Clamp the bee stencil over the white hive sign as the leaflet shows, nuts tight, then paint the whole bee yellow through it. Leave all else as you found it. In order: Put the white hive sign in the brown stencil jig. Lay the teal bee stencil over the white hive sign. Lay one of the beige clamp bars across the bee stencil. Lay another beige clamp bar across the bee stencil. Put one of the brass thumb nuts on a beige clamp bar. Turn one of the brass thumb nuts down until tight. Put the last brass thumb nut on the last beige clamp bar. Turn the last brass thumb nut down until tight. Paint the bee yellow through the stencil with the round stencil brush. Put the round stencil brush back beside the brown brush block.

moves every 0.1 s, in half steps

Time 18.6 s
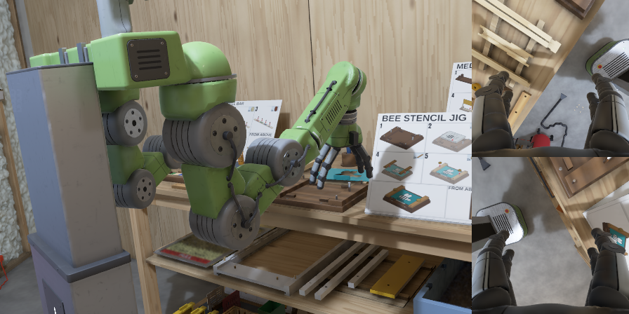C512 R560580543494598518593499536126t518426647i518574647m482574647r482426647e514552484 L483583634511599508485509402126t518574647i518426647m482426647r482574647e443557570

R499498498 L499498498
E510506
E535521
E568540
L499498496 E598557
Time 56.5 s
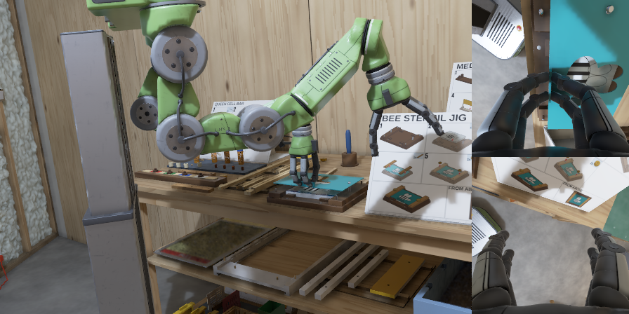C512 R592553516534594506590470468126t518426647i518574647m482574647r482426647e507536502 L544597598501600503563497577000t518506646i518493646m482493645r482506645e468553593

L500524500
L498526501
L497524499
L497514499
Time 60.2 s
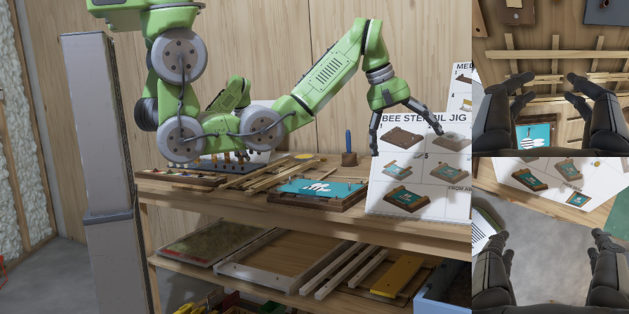C512 R592553516534594506590470468126t518426647i518574647m482574647r482426647e508537502 L501586677507599510564488576050t518533647i518467647m482467647r482533647e461548607

L399498553510498506500
L396498548510498506500
Re500498500 L394500540511500507500e482514497
L392502529513500511500
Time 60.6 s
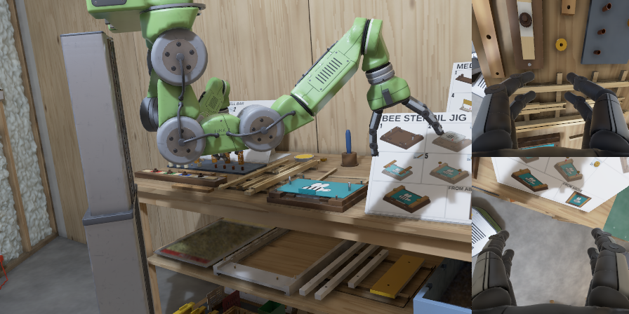C512 R592553516534594506590470468126t518426647i518574647m482574647r482426647e508537502 L480586687503599517564485575050t518533647i518467647m482467647r482533647e458549607

L391506514511498515500
L391512495507498517500
L396522474504498519500
L403530454500498521500
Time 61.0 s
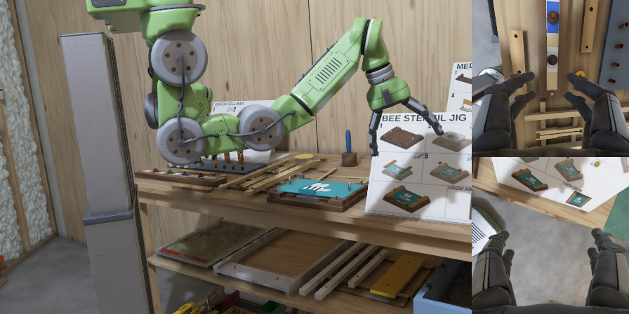C512 R592553516534594506590470468126t518426647i518574647m482574647r482426647e508536502 L457590686492597521565489576050t518533647i518467647m482467647r482533647e454552601

L414538443496498521500
L427546440493498520500
L448550454495498515500
L471548473498498508500
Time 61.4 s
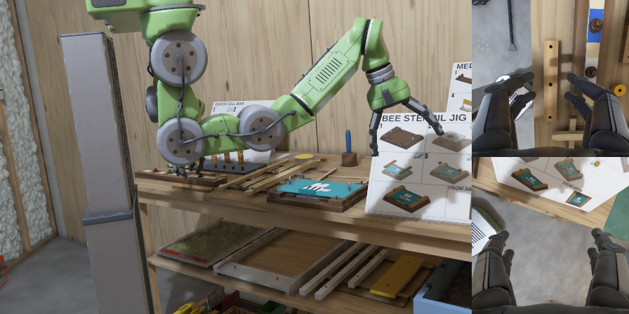C512 R592553516534594506590470468126t518426647i518574647m482574647r482426647e508536502 L444599676481596518564499577050t518533647i518467647m482467647r482533647e453554590

L490534490
L498518497499500503500
L499504498
hold
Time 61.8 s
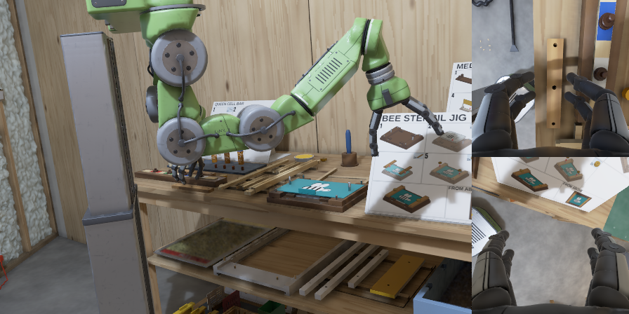C512 R592553516534594506590470468126t518426647i518574647m482574647r482426647e508536502 L443602675479596518564500577050t518533647i518467647m482467647r482533647e453556588

hold
L496510500
L493520500500498500500
L492524502
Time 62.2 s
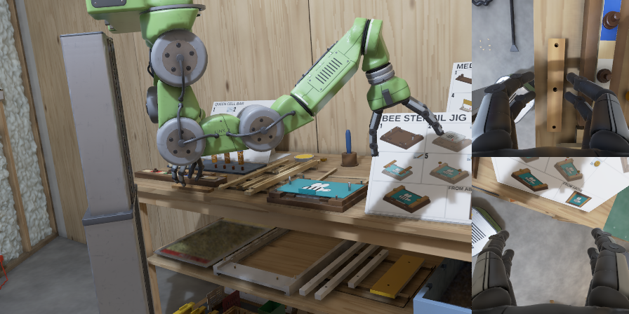C512 R592553516534594506590470468126t518426647i518574647m482574647r482426647e508536502 L443605675479596517564500577050t518533647i518467647m482467647r482533647e453556588

L494520501
L495516503
L494514501
L493508500
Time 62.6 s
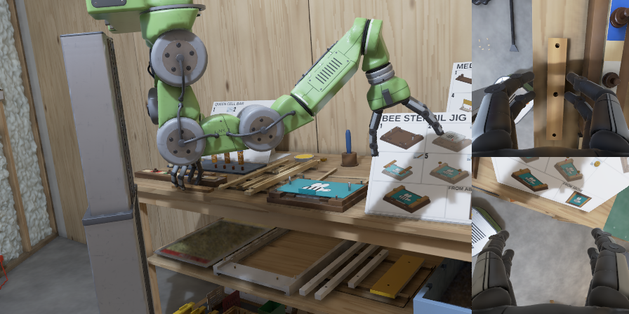C512 R592553516534594506590470468126t518426647i518574647m482574647r482426647e508536502 L442609676479596517563500577050t518533647i518467647m482467647r482533647e453558589

L493504495
L496506493
L497508495
hold
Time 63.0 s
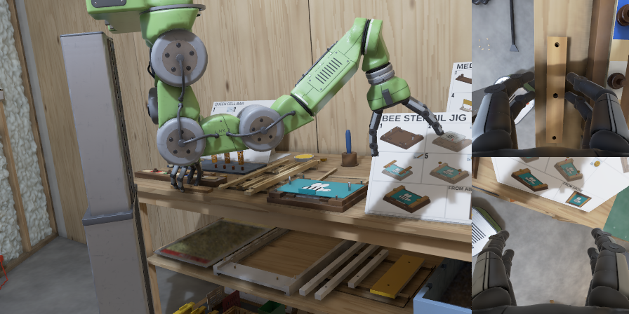C512 R592553516534594506590470468126t518426647i518574647m482574647r482426647e508536502 L441610675479596517564500577050t518533647i518467647m482467647r482533646e453558588

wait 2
Lt500494500i500506500m500506500r500495500
Lt500488500i500512500m500511500r500489500
Lt500487500i500512500m500512500r500488500
Lt500492500i500511500m500501500r500488500
